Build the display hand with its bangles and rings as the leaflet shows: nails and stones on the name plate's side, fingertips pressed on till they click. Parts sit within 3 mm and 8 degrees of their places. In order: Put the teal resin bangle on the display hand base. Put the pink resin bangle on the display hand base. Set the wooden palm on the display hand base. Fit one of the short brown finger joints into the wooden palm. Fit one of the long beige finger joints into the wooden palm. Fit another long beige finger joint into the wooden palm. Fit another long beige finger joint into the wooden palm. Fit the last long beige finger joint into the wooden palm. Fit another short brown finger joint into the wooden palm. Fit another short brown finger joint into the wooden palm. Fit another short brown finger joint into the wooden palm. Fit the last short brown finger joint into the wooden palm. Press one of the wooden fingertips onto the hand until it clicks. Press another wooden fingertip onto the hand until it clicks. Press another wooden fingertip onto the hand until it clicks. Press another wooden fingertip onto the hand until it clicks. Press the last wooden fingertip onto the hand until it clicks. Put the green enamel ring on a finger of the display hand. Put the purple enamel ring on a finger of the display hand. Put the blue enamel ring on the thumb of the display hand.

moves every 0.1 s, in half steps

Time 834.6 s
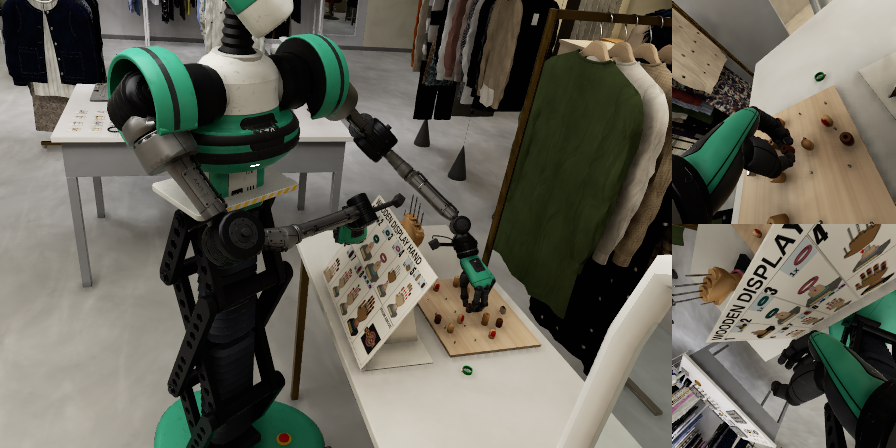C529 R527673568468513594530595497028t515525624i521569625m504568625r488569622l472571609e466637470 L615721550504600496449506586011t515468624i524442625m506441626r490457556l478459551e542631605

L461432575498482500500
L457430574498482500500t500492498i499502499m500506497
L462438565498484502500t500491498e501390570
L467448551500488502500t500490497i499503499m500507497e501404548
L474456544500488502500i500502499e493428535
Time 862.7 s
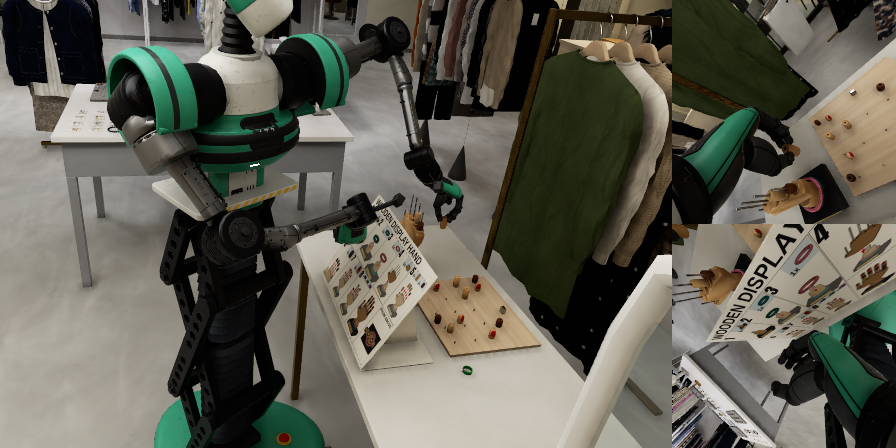C529 R527673568468513594530595497028t515525624i521569625m504568625r488569622l472571609e466637470 L595677593503599515403507478010t515466624i524441625m506440625r490457556l478458551e541565627

L442438585500522500500
L444438585500522500500
L446446579500520502500
L453458568500516502500
L465478549500512502500
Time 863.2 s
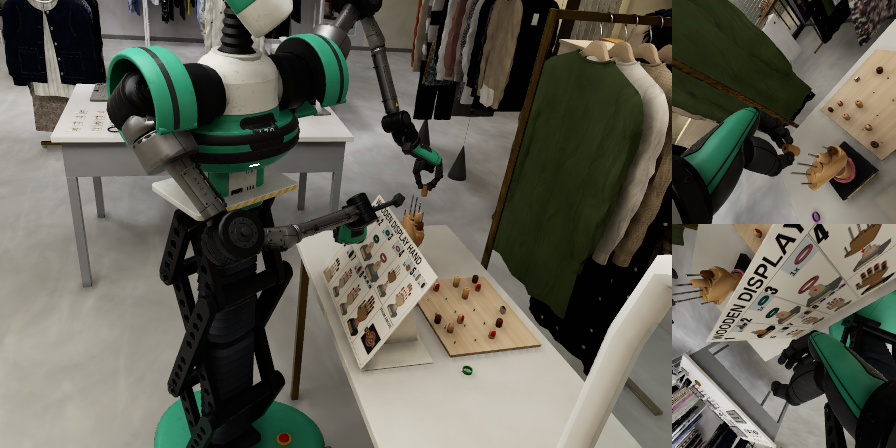C529 R526673568468513594530595497028t515525624i521569625m504568625r488569622l472571609e466637470 L582663613506599514400507495010t515466624i524441625m506440625r490457556l478458551e519544629

L481502526t500492497m500505498
L493514511t500494498i499503498m500504498
hold
Li499502499m500504499
hold
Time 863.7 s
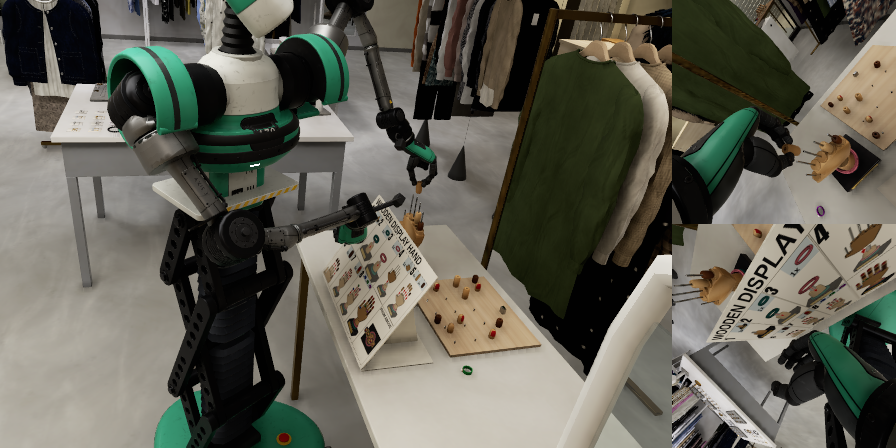C529 R527673568468513594530595497028t515525624i521569625m504568625r488569622l472571609e466637470 L580664616506599514400506498011t514466624i523441624m506440625r490457556l478458551e516545630

L500498500500502500500
hold
L500500500
hold
hold
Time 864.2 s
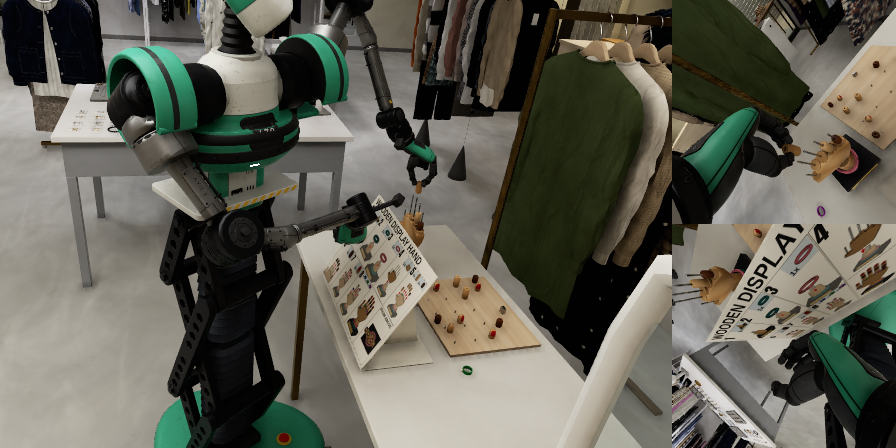C529 R527673568468513594530595497028t515525624i521569625m504568625r488569622l472571609e466637470 L580664617506599514400506498011t514466624i523441625m506439625r490457556l478458551e515545631

L500502496500500504500
L503506494497500508500
L503508494497500510500
L503506494497500506500
L500504498498500504500
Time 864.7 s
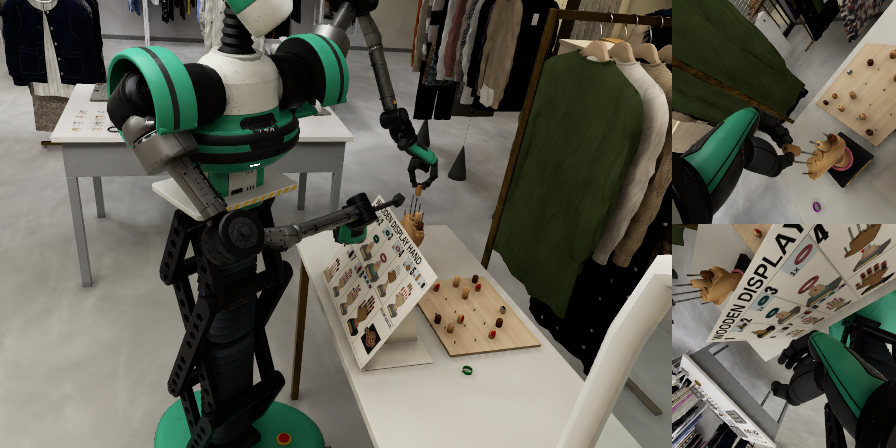C529 R527673568468513594530595497028t515525624i521569625m504568625r488569622l472571609e466637470 L580666615501599512400501499011t514466624i523441625m506439625r490457556l478458551e519544629

L500502500
L500504500
L500508498
L500512500
L500512500
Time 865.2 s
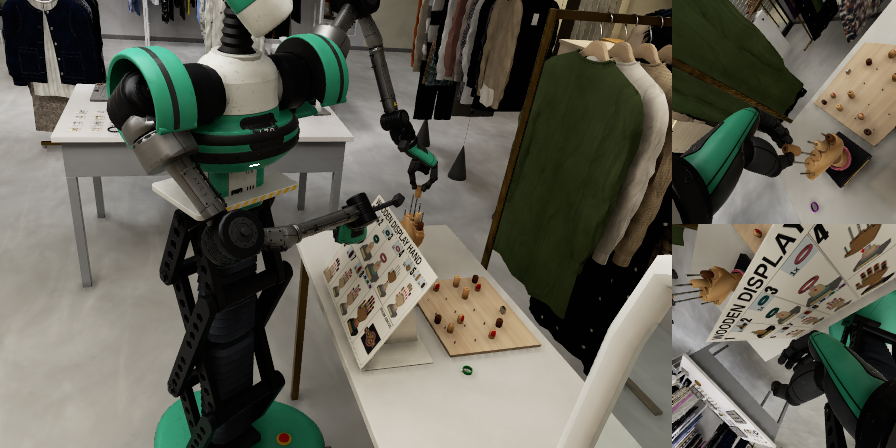C529 R527673568468513594530595497028t515525624i521569625m504568625r488569622l472571609e466637470 L580667615500599511400500499011t514466624i523441625m506439625r490457556l478458551e520546630

hold
hold
hold
L500518500
L500536500
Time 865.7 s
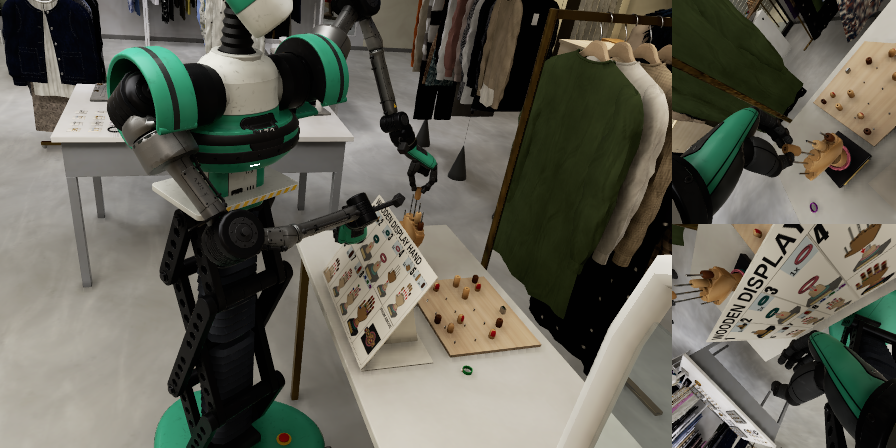C529 R526673568468513594530595497028t515525624i521569625m504568625r488569622l472571609e466637470 L580669615500599511400500498011t514466624i523441625m506439626r490457556l478458551e521547630

L500552498m500505497r500500501
L500554500
L500550500
L500540500
L498530498
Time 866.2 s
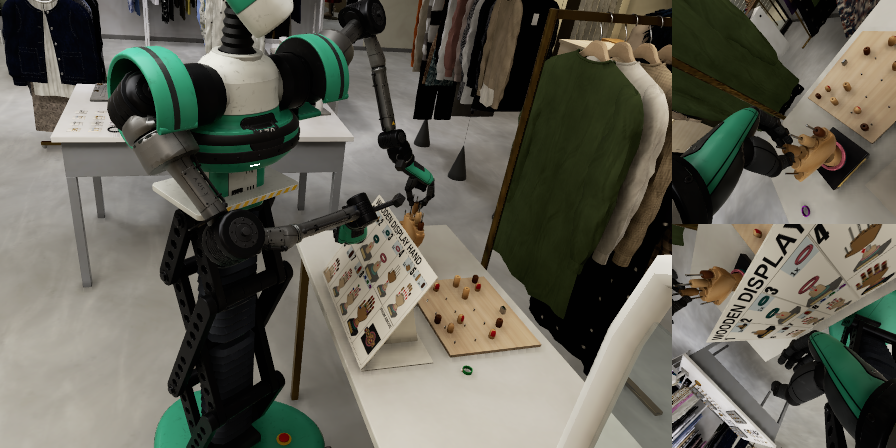C529 R527673568468513594530595497028t515525624i521569625m504568625r488569622l472571609e466637470 L580682615500599511400500498011t514466624i523441625m507440625r490457557l478458551e526558633

L498520500
hold
L500502500
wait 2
Lt500496499i500501500m500502499
Lt501500500i500499500m500501500
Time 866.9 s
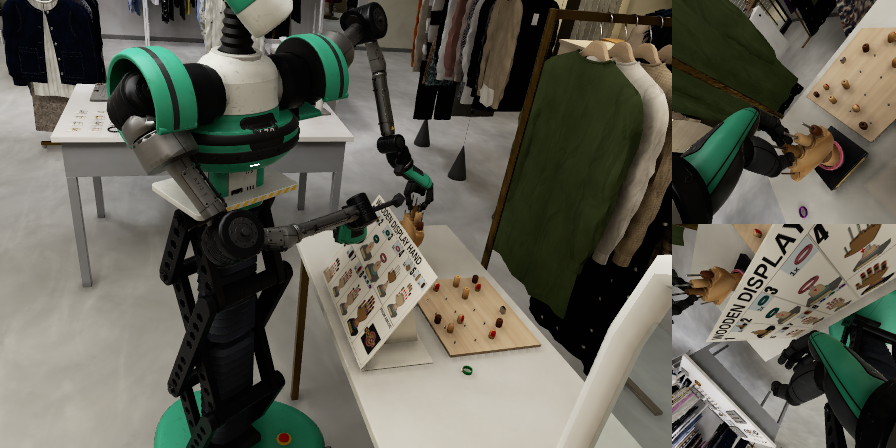C529 R527673568468513594530595497028t515525624i521569625m504568625r488569622l472571609e466637470 L580684615500599511400500498012t514467624i523441625m507439625r490457557l478458551e527560634

L500500500t500501500m500499500
Lt500502500i500498500m500498500
Lt500502500i500498500m500497500
Lt500502500i500497500m500497500
Lt500502500r500501502l500501501
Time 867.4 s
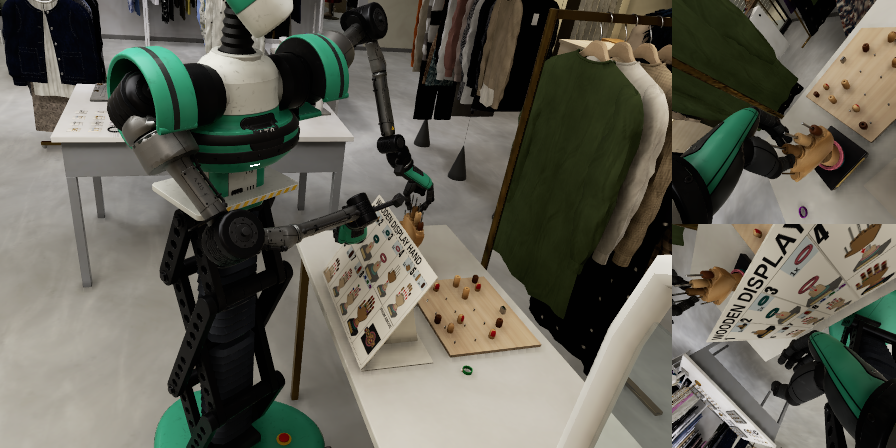C529 R527673568468513594530595497028t515525624i521569625m504568625r488569622l472571609e466637470 L580684615500599511400500498018t515470624i523437625m507436625r490457557l478458551e527560634

Lt500502500i500498500
Li500498500r500502506l500502505
L500498500r500500504l500501504
Li500499501m500499501r500501503
Lr500500502l501501503
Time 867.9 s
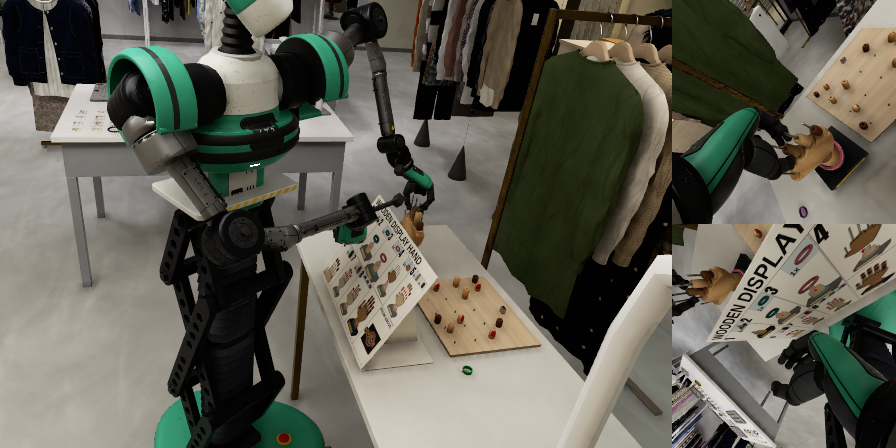C529 R527673568468513594530595497028t515525624i521569625m504568625r488569622l472571609e466637470 L580684615500599511400500498021t514471624i523435625m507435625r490459562l478460556e527560634

L500484500l501501503
L500462500r500500502
L500434500r500500502l500500502
L500412500e462424478
L509416491498500498500t501503500i500497500m500497500r500500501e472430473
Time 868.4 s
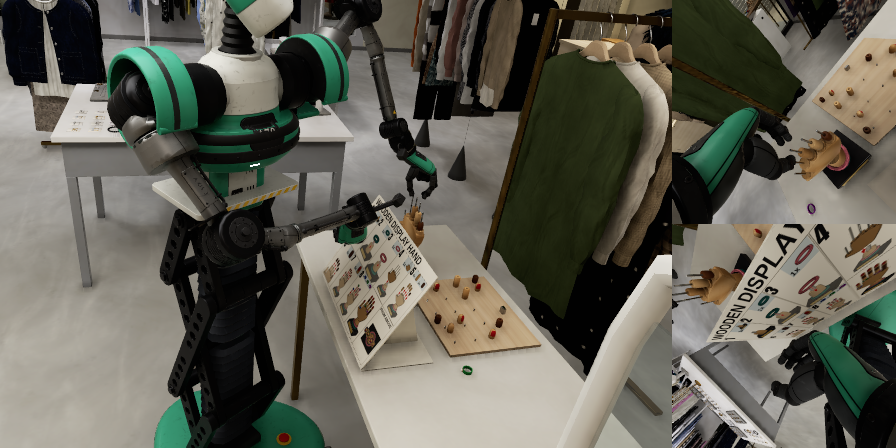C529 R527673568468513594530595497028t515525624i521569625m504568625r488569622l472571609e466637470 L580670615500599512400501498022t514471624i523435626m507434626r490459565l479461560e522551632

L525444474496500498500
L542492458494500497500
L553538449494500497500
L560566443494500497500t500501500
L562574442496500498500
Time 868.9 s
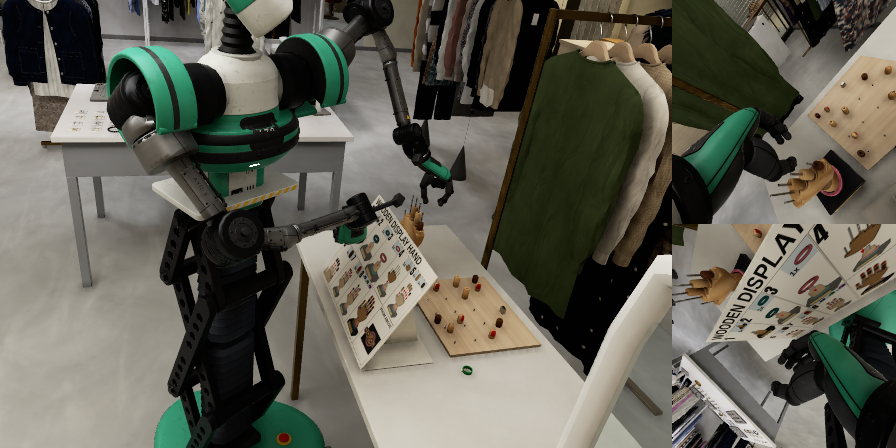C529 R527673568468513594530595497028t515525624i521569625m504568625r488569622l472571609e466637470 L591675603502600507400502498028t515474624i523432626m507431626r490459566l478461560e530553629

L560572441496500498500
L558570441496500496500
L558570441496500496500
L558570439496500496500
L560572439496500496500
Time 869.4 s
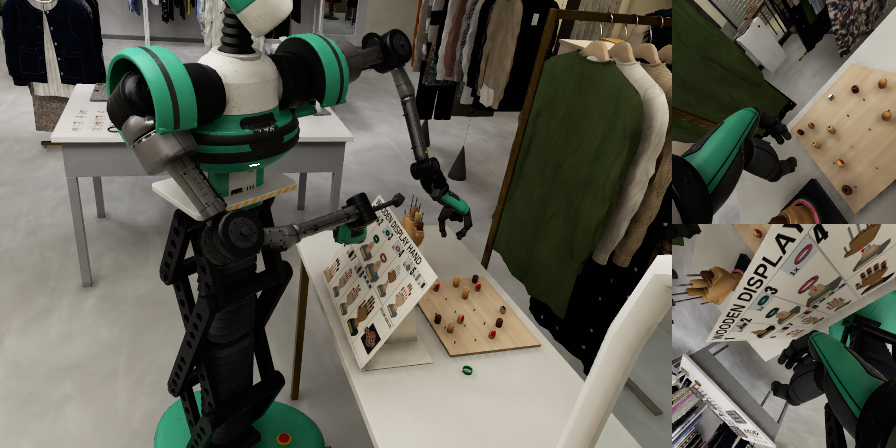C529 R526673568468513594530595497028t515525624i521569625m504568625r488569622l472571609e466637470 L606693588504600503400504498028t515475624i523432626m507431626r490459566l478461560e545575626

L560572441496500496500
L558574443
L551576449496500496500
L540576458
L525570474
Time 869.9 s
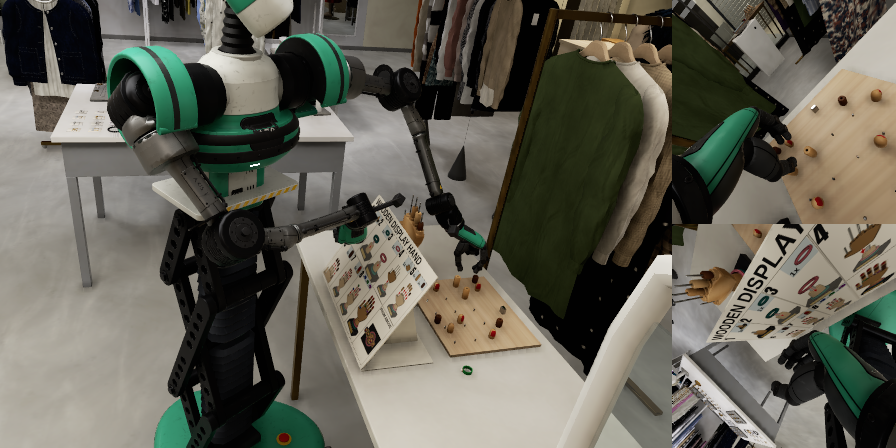C529 R527673568468513594530595497028t515525624i521569625m504568625r488569622l472571609e466637470 L618712576505600500400505497028t515475624i523432626m507431626r490459566l478461560e554598616

L513556487
L504540498
L500522500
hold
L500500500
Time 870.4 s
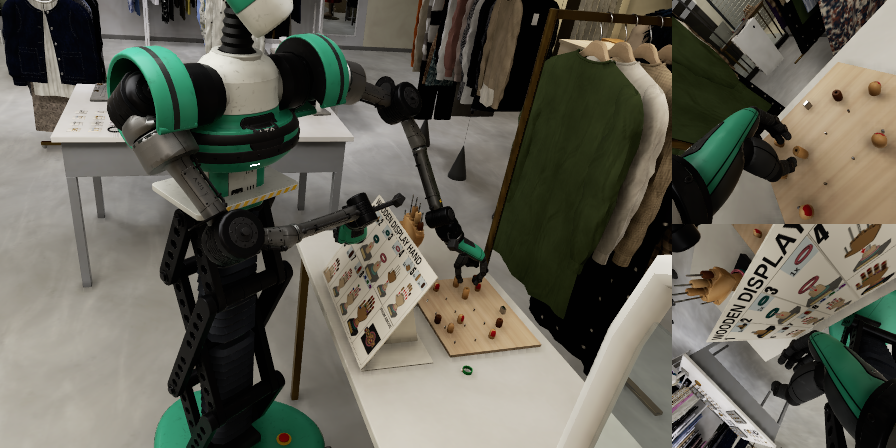C529 R527673568468513594530595497028t515525624i521569625m504568625r488569622l472571609e466637470 L619719575506600500400506497028t515475624i523432626m507431626r490459566l478461560e555606611

hold
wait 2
L500514498
L503526494500502500500
L501534494
L502530496
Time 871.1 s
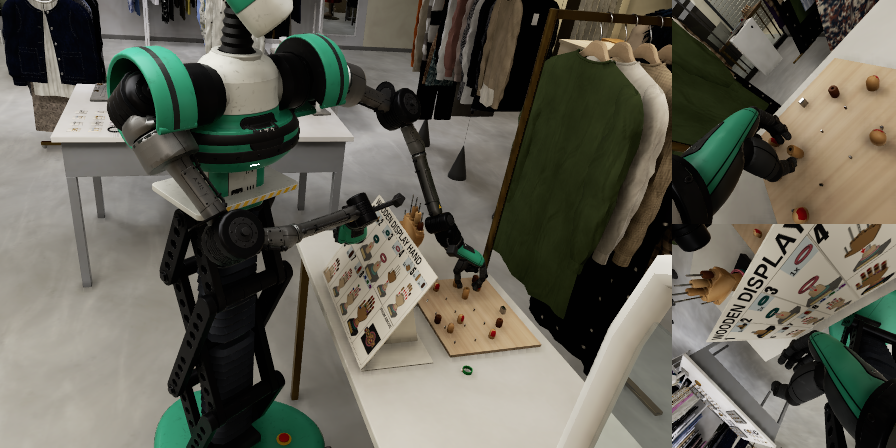C529 R527673568468513594530595497028t515525624i521569625m504568625r488569622l472571609e466637470 L619724574506600500400506498028t515475624i523432626m507431626r490459566l478461560e555609609

L500524498
L500514498
L500506500
L500502500
hold
Lt500497500i500504500m500504500
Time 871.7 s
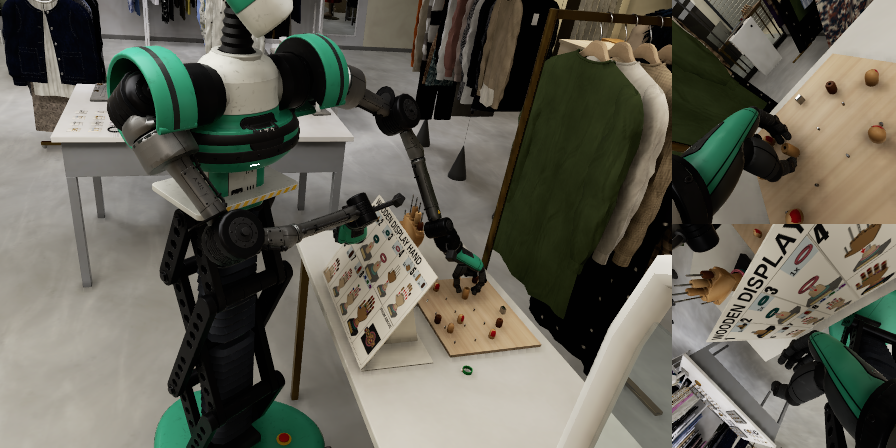C529 R527673568468513594530595497028t515525624i521569625m504568625r488569622l472571609e466637470 L619727574506600500400506498028t515475624i523432626m507431626r490459566l478461560e554612607

Lt500495500i500506500m500506500
Li500506499m500506499
Lt500496500i500506499m500506499
Lt500496500i500505500m500506500
hold
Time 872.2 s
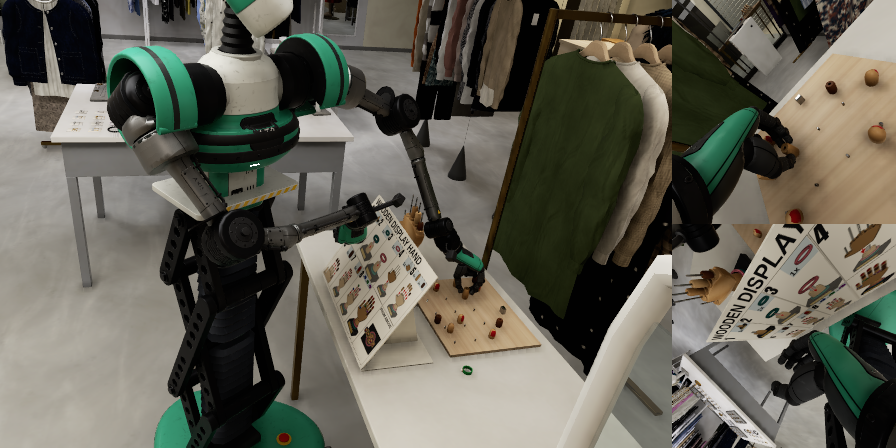C529 R527673568468513594530595497028t515525624i521569625m504568625r488569622l472571609e466637470 L619727574506600500400506498014t515469624i523440625m507440625r490459566l478461560e554612607

Lt500499500i500499500m499500500
Lt500495499i500501499m499501499l500500499
Lt501491497i499503498m500503498r500500497l501500498
Lt501489496i499506498m500505497l501499497
Lt501491497
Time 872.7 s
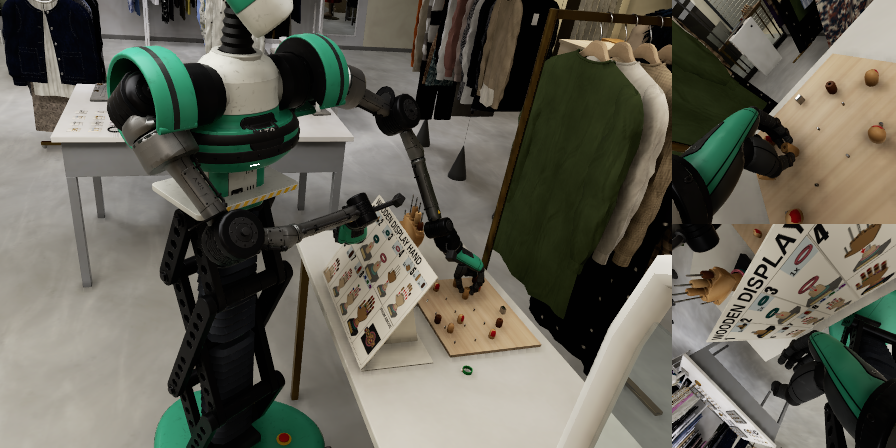C529 R527673568468513594530595497028t515525624i521569625m504568625r488569622l472571609e466637470 L619727574506600500400506498011t515467624i523441625m506441625r490459563l479461558e554612607

Lt501490497i499506498m500505498r500500497l501500497
Ll500500498
Lr499500497l500500498
Lr499500497l500500498
hold
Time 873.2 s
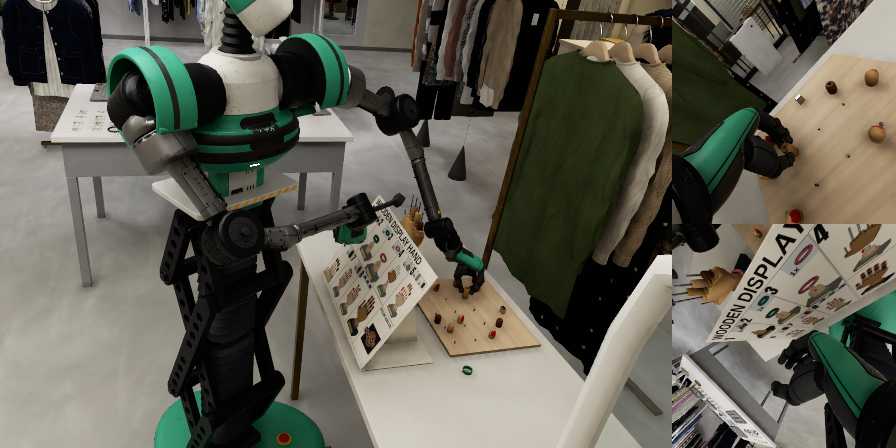C529 R527673568468513594530595497028t515525624i521569625m504568625r488569622l472571609e466637470 L619727574506600500400506498011t515467624i523441625m507441625r490459559l479461554e554612607

L500492500r500499497l500499498
L500480500
L500462500
L498446502r500499499l500499499
L491430509
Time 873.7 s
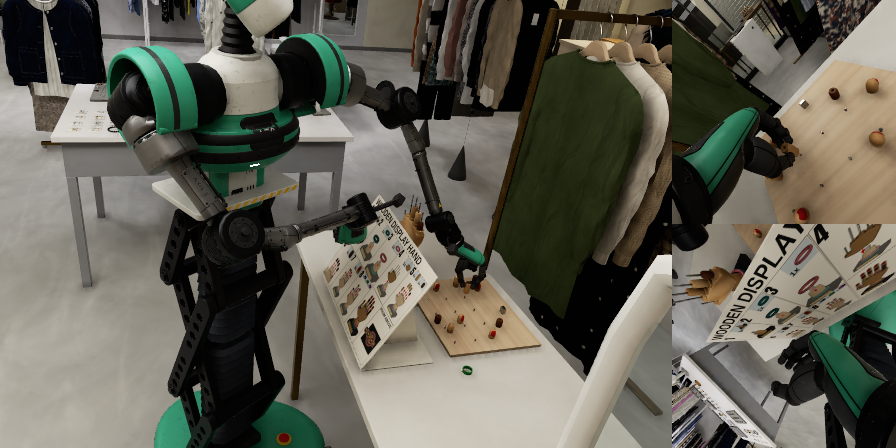C529 R527673568468513594530595497028t515525624i521569625m504568625r488569622l472571609e466637470 L619721574506600500400506498011t515467624i523441625m507441625r490458557l478459552e555607610

L477416526
L462410543
L448414557498500502500
L442420565
L441422567
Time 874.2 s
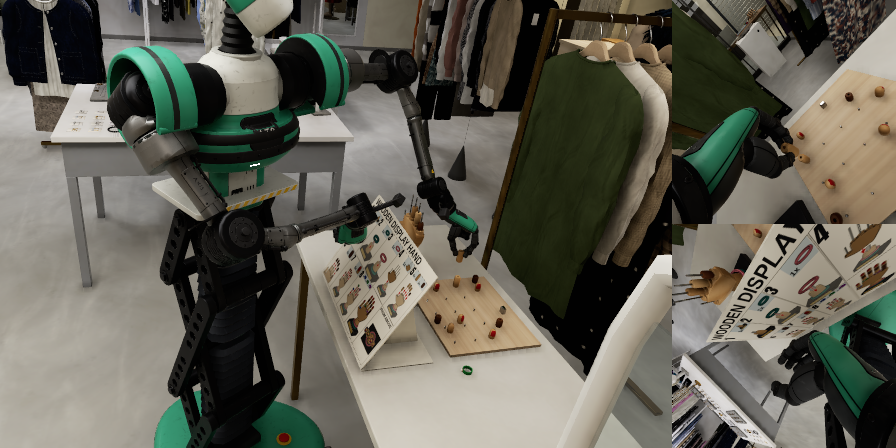C529 R527673568468513594530595497028t515525624i521569625m504568625r488569622l472571609e466637470 L610699585507600500400507498011t515467624i523441625m507441625r490458556l478459551e550585622

L439424567e453404534
L439424567
L439424567
L439422567
L439422567
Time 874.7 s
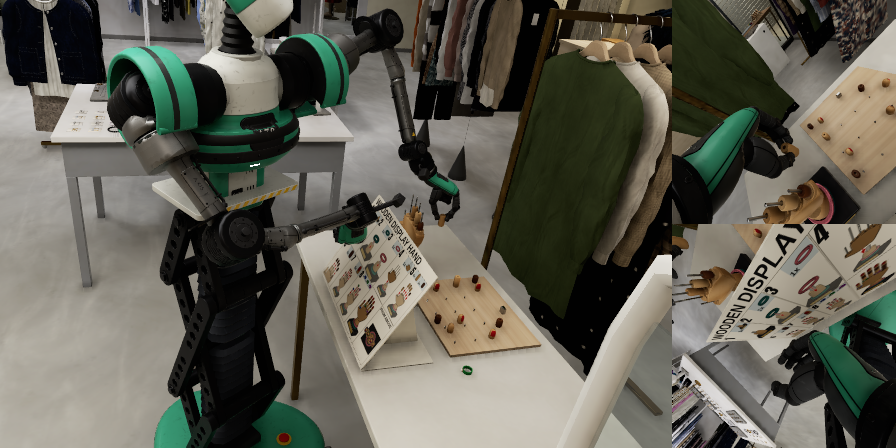C529 R527673568468513594530595497028t515525624i521569625m504568625r488569622l472571609e466637470 L596680601507600500400507498011t515467624i523441625m507441625r490458556l478459551e536561629

L439422567
L441424567
L441424567500498502500
L446448559
L455486548
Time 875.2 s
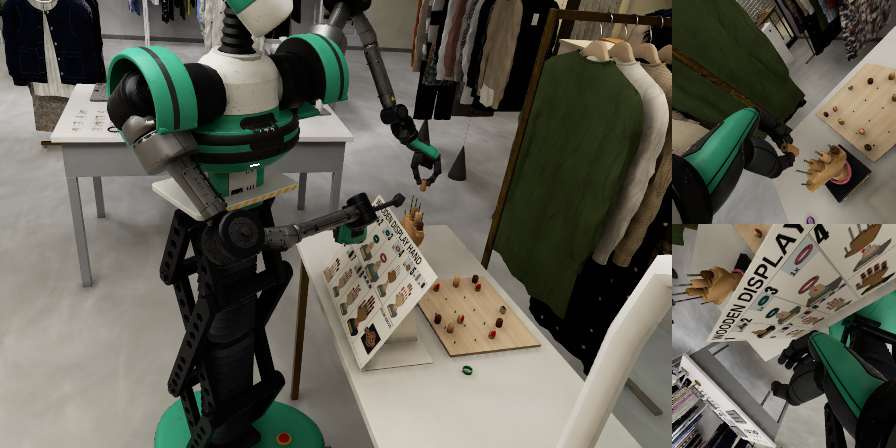C529 R526673568468513594530595497028t515525624i521569625m504568625r488569622l472571609e466637470 L582662617507600501400507498011t515467624i523441625m507441625r490458556l478459551e512544631

L469518531
L486526517
L497522506
hold
hold
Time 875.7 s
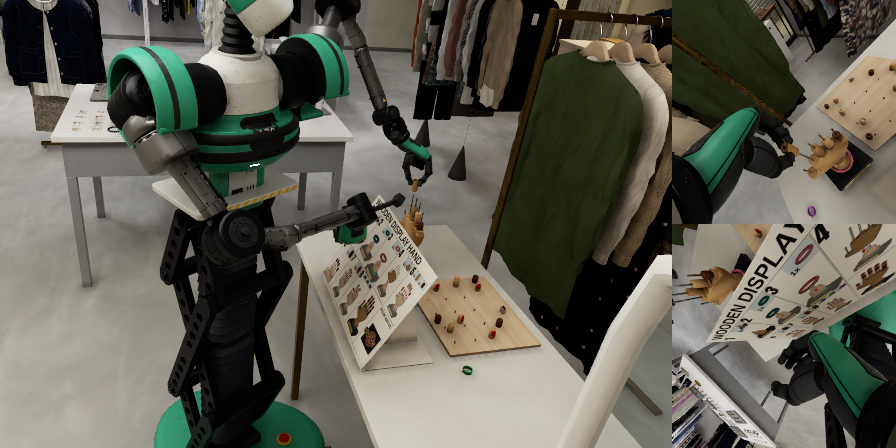C529 R527673568468513594530595497028t515525624i521569625m504568625r488569622l472571609e466637470 L578666622506600500400506498011t515467624i523441625m507441625r490458556l478459551e508549635

hold
hold
hold
hold
L502508500500500502500
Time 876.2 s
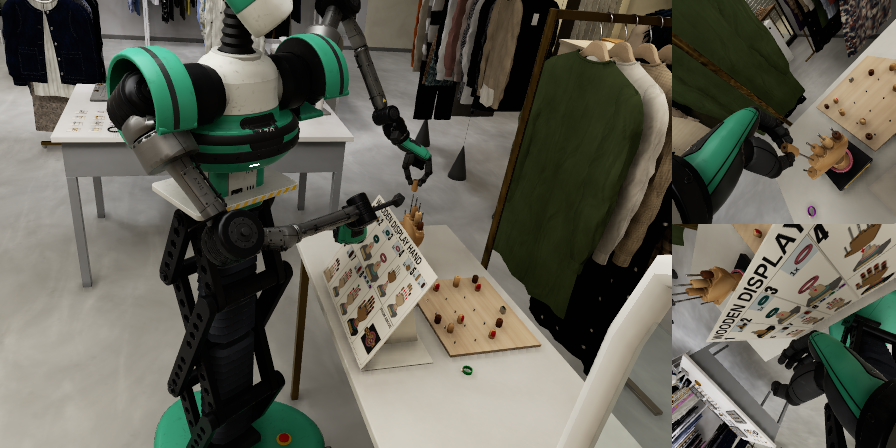C529 R527673568468513594530595497028t515525624i521569625m504568625r488569622l472571609e466637470 L578666622506600500400506498011t515467624i523441625m507441625r490458556l478459551e508549634

L502514500498500504500
L502516500
L502514502
L500514500
L498512500
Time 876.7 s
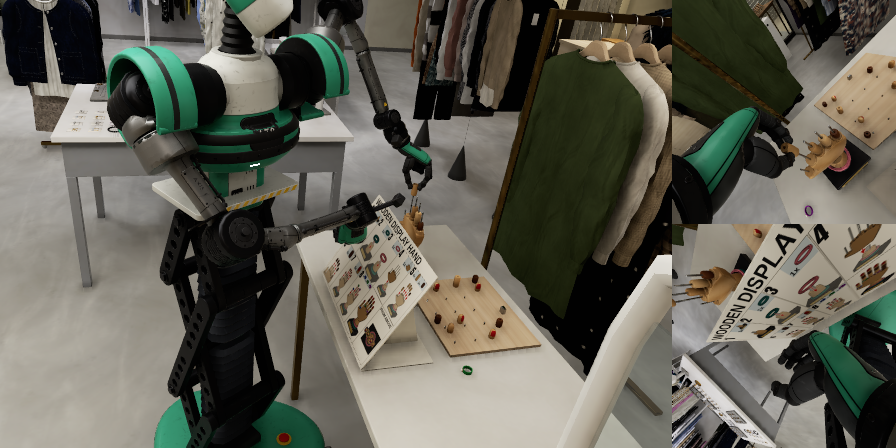C529 R527673568468513594530595497028t515525624i521569625m504568625r488569622l472571609e466637470 L579670622504600499400504498011t515467624i523441625m507441625r490458556l478459551e510551636

hold
hold
hold
L500518500e512512503
L500536500e519528508
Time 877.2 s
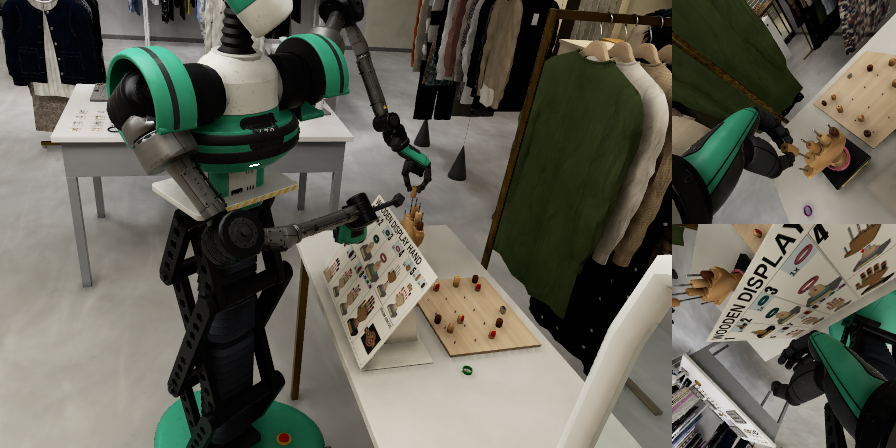C529 R526673568468513594530595497028t515525624i521569625m504568625r488569622l472571609e466637470 L578673622504600499400504498011t515467624i523441625m507441625r490458556l478459551e511553636

L500552498500502500500e523542512
L500554498
L500550498
L500540500
L500528500
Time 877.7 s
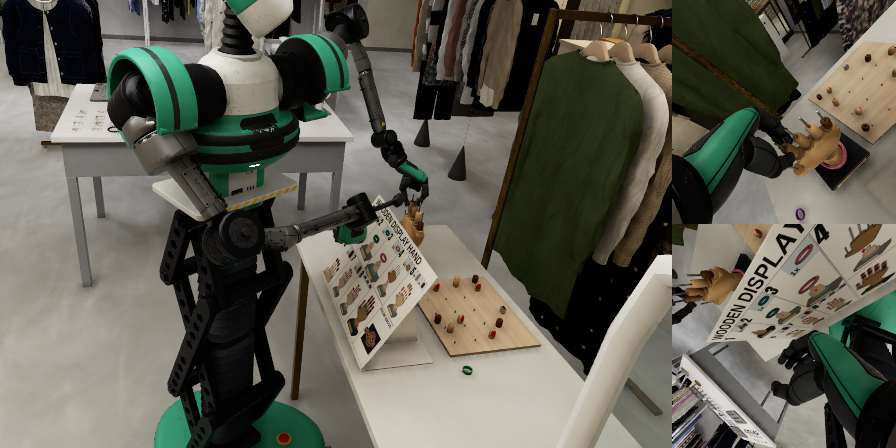C529 R527673568468513594530595497028t515525624i521569625m504568625r488569622l472571609e466637470 L579685622505600499400505498011t515467624i523441625m507441625r490458556l478459551e516563639

L498520498
hold
L500504500
hold
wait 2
Lt500495499i500503499m500503499
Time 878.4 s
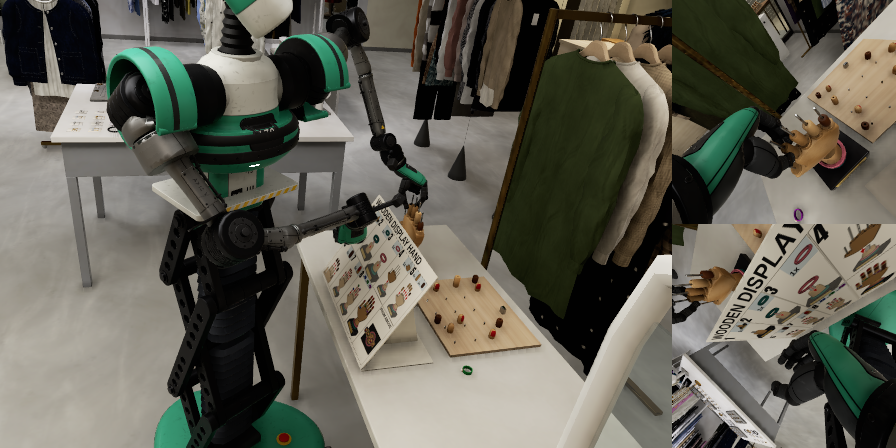C529 R526673568468513594530595497028t515525624i521569625m504568625r488569622l472571609e466637470 L578687622505600499400505498011t515467624i523441625m507442625r490458556l478459551e517565639

L500500498t500501500i500501500m500501500
Li500499500m500499500
Lt500501500i500498500m500498500
L500500500t500501500i500497500m500497500
Lt500502500i500497500m500497500
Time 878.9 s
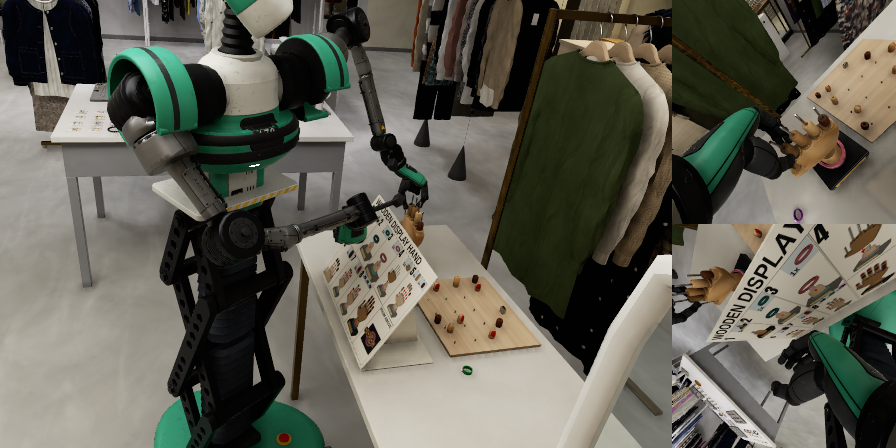C529 R527673568468513594530595497028t515525624i521569625m504568625r488569622l472571609e466638470 L578687622505600499400505498016t515470624i524439625m507439625r490458556l478459551e517565639

hold
Li500498500m500497500r500501502l500501502
Li500498500r500502506l500501503
L500498500m500498500
Ll501501505
L500498500i500499500r500500502
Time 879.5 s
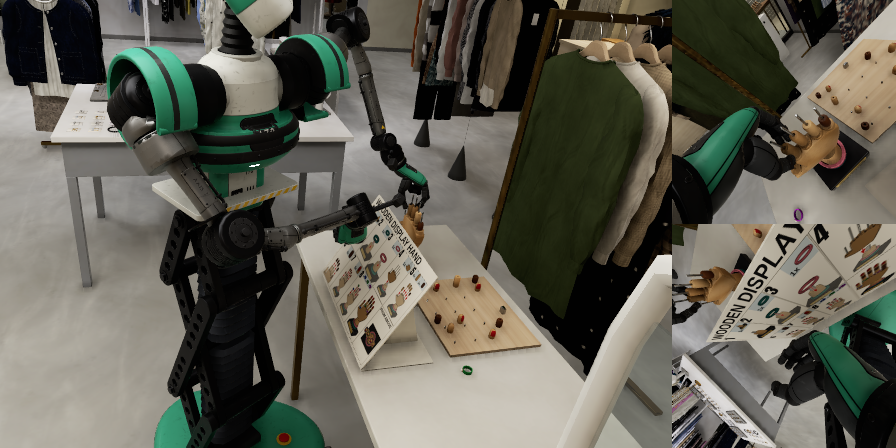C529 R527673568468513594530595497028t515525624i521569625m504568625r488569622l472571609e466637470 L579686622505600499400505498020t515471624i524436625m507435625r490460562l478460555e517565639

L500484500r500500502l501501504
L500462500r500500502l500500502
L498434500t500501500r500500502
L498410500r500500502l500500501
L511410491500498500500t500504500i500497500m500497500
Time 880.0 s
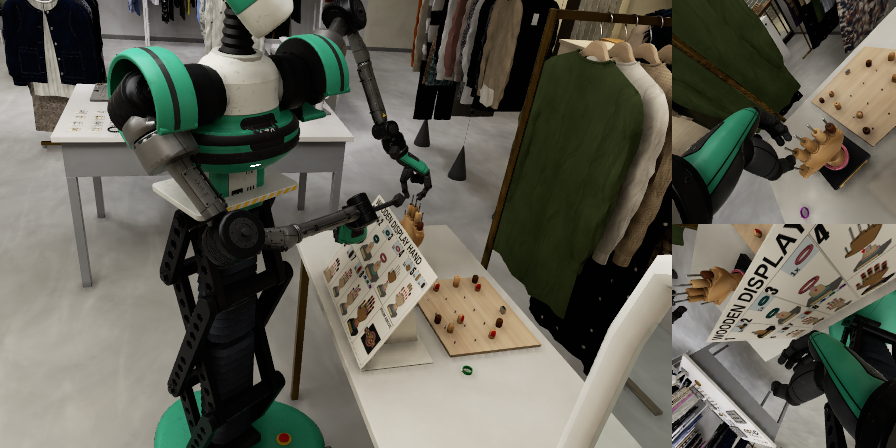C529 R527673568468513594530595497028t515525624i521569625m504568625r488569622l472571609e466637470 L578675622505600499400505498022t515472624i524435625m507435625r490460565l478461559e512555637

L533434473500496498500
L557476453
L574516443500496500500
L580542437500496500500e607534478
L579550433500494498500
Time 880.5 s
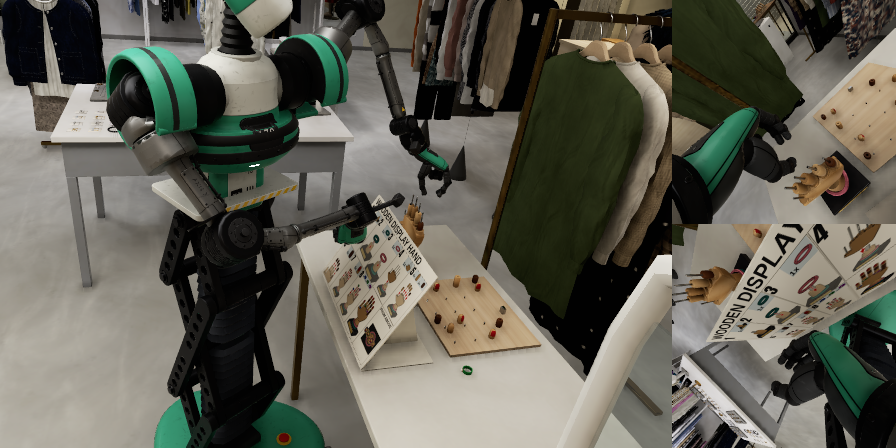C529 R527673568468513594530595497028t515525624i521569625m504568625r488569622l472571609e466637470 L591671611505600500400505495028t515475624i524432625m507432625r490460566l478461560e527551630

L579550433
L576548435500496498500
L574554437500496498500
L568564442502496498500
L557578451502496498500
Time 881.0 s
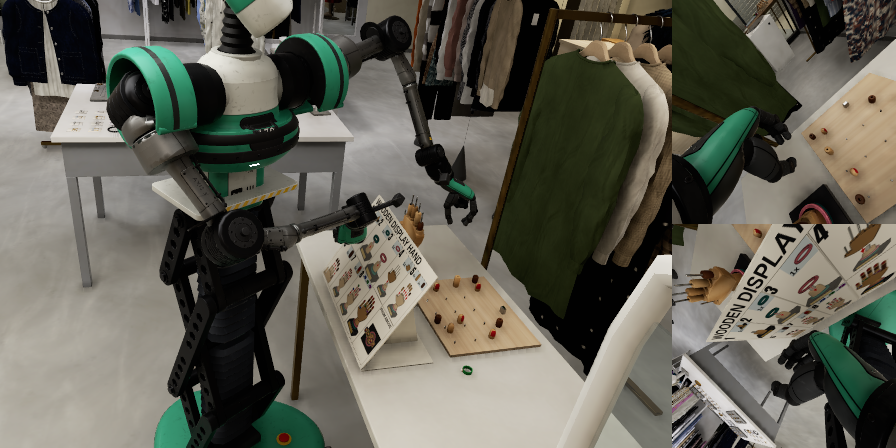C529 R526673568468513594530595497028t515525624i521569625m504568625r488569622l472571609e466637470 L610685594505600500401505491028t515475624i524432625m507432625r490460566l478461560e545569625

L546592462
L531602475
L515606487
L502598496
L498584498
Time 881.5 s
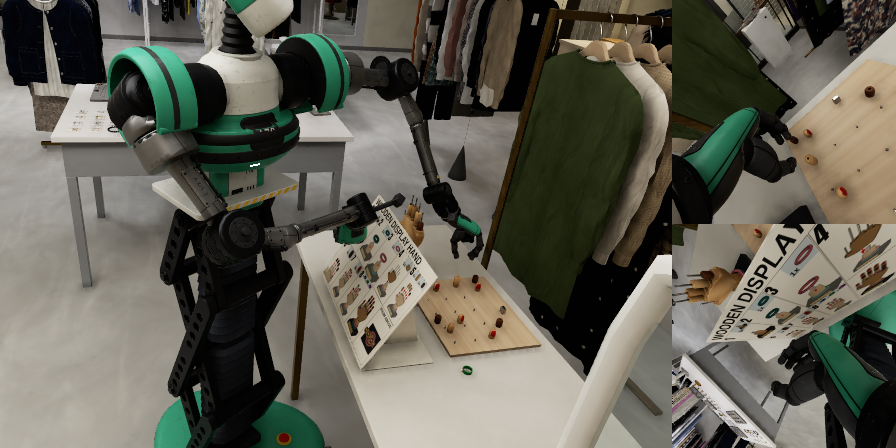C529 R527673568468513594530595497028t515525624i521569625m504568625r488569622l472571609e466637470 L616709589505600500401505490028t515475624i524432625m507432625r490460566l478461560e552594619

L500562500
L500542500
L500522502
L500508500
hold
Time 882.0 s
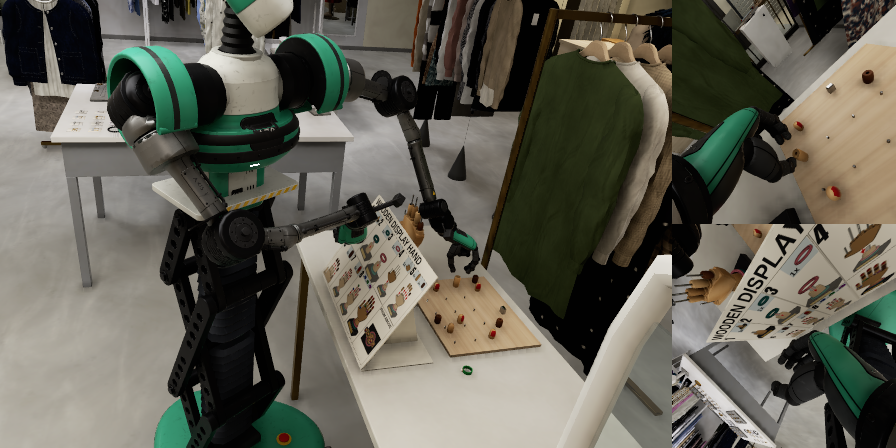C529 R527673568468513594530595497028t515525624i521569625m504568625r488569622l472571609e466637470 L616719589506600500401506490028t515475624i524432625m507432625r490460566l478461560e552603616

hold
hold
hold
L496512498
L494526495
L494534495
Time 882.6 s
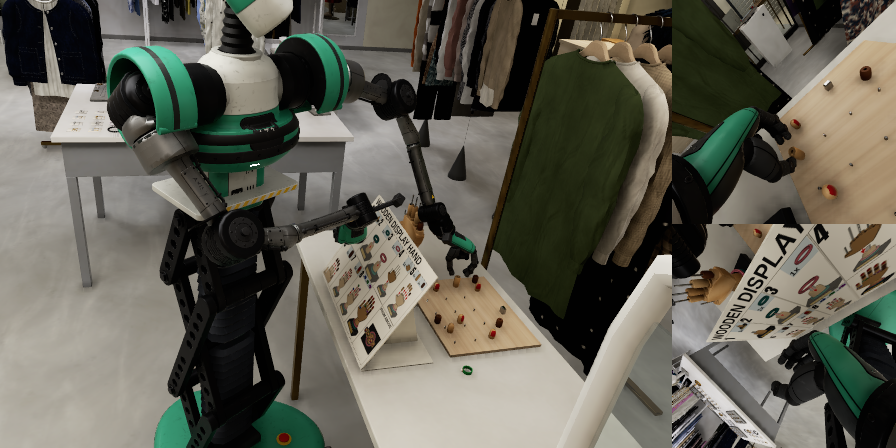C529 R527673568468513594530595497028t515525624i521569625m504568625r488569622l472571609e466637470 L616723588506600500401506490028t515475624i524432625m507432625r490460566l478461560e552605615

L496530498
L498522500
L500514500
L500506500
hold
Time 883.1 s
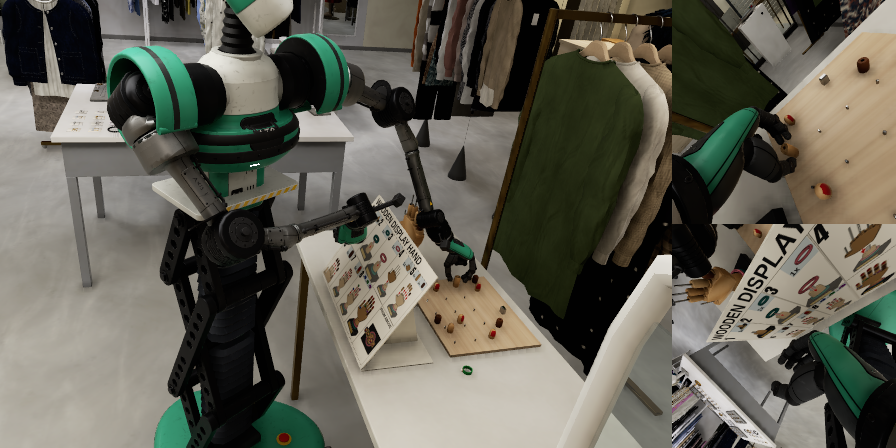C529 R527673568468513594530595497028t515525624i521569625m504568625r488569622l472571609e466637470 L615727588506600500401506490028t515475624i524432625m507432625r490460566l478461560e551609613

L500500500
Lt500498500i500501500m500502500
Lt500496500i500503500m500504500
hold
Lt500496500i500503500m500504500
Li500503500m500504500
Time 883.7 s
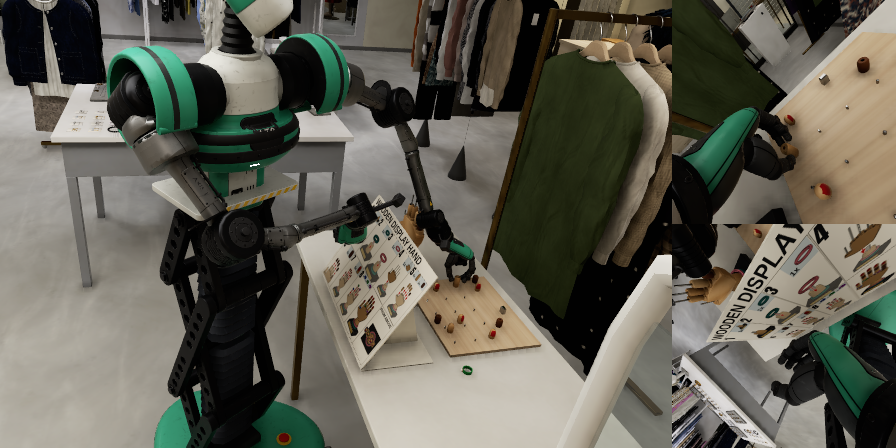C529 R527673568468513594530595497028t515525624i521569625m504568625r488569622l472571609e466637470 L616727588506600500401506490019t515470624i524435625m507437625r490460566l479461560e551610613

Lt500497500i500503500m500504500
Lt500497500i500503500m500504500
Lt500497500i500503500m500504500
Lt500502500i500503500m500499500
Li500503501
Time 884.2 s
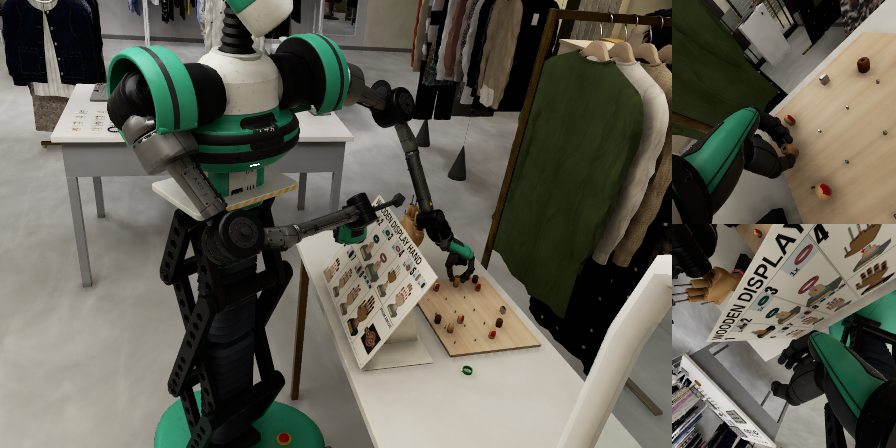C529 R527673568468513594530595497028t515525624i521569625m504568625r488569622l472571609e466637470 L616727588506600500401506490015t515470624i524440625m507439625r490460566l478461560e551609613

Li500503501
Lt500499500i500499500m500501500
Lt501493499i499501499m499504499r500500499l500500499
Lt500498500i500503500m500502500r500499500l501500500
Li500501500
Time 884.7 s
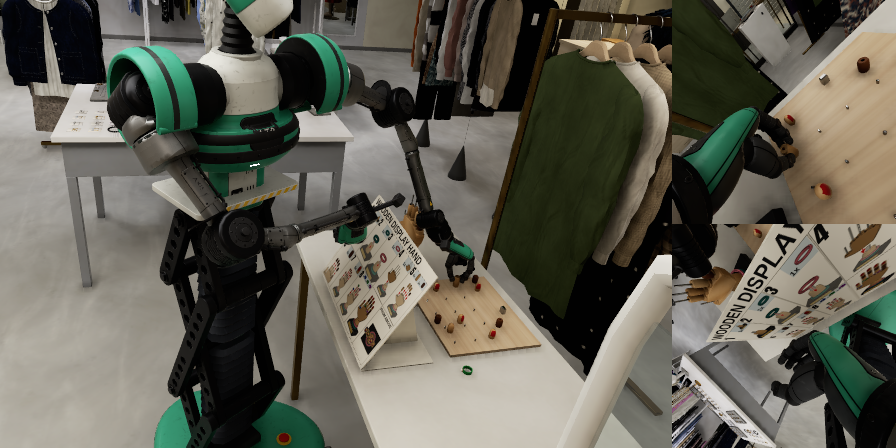C529 R527673568468513594530595497028t515525624i521569625m504568625r488569622l472571609e466637470 L616727588506600500401506490013t515469624i524442626m506440625r490460566l479461559e551610613

Lt500496499i500502499m500503499l500500499
Lt501491497i499503498m499505498r500500497l500500497
Lt501489497i499504499
Li499504499m500505498r500500497l501499497
Li499505498r500500497
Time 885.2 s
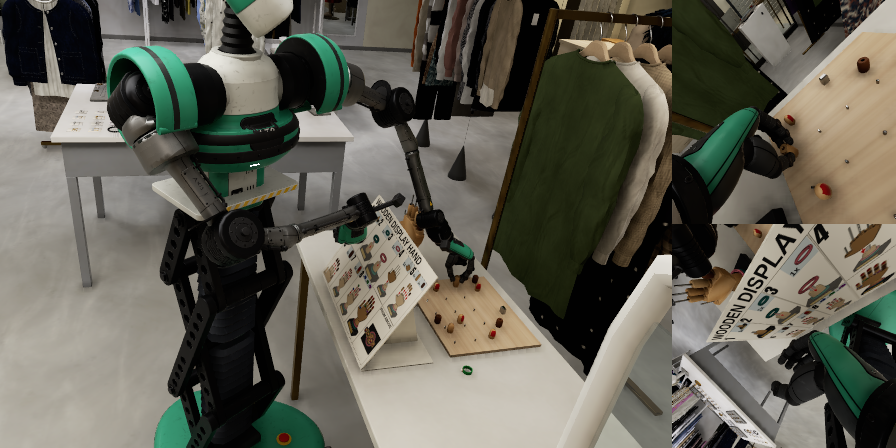C529 R527673568468513594530595497028t515525624i521569625m504568625r488569622l472571609e466637470 L616727588506600500401506490011t515467624i523442625m506440625r490459562l479460556e551610613

Lm500506497l501499498
Lr500500497l500500498
Lt500492498i500504499m500505498l500500498
Lt500493499i500502500m500504499r500500497l500500498
L500492500l500499498
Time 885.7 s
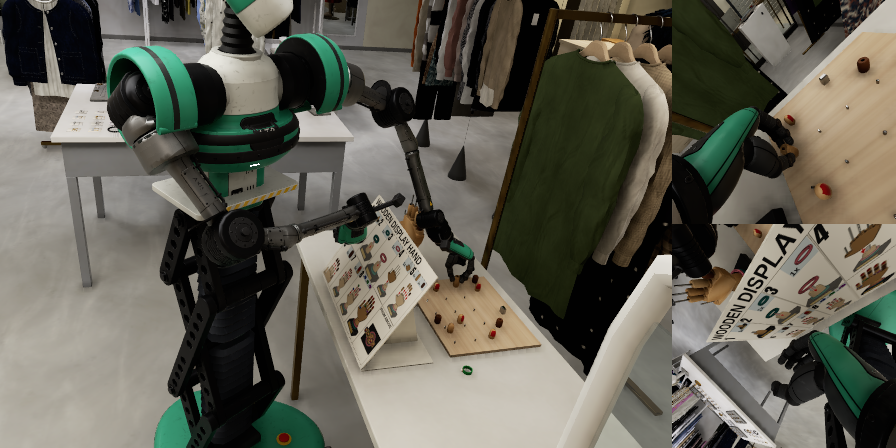C529 R527673568468513594530595497028t515525624i521569625m504568625r488569622l472571609e466637470 L616727588506600500401506490011t515468624i524443625m506440625r490459558l479460553e551610613

L500480500t500493498r499499498
L503464508502502498500i499503499
L510450517506504497500
L519436532508510497500i499504499r500499499l500499499
L524420544511514495500t500492498
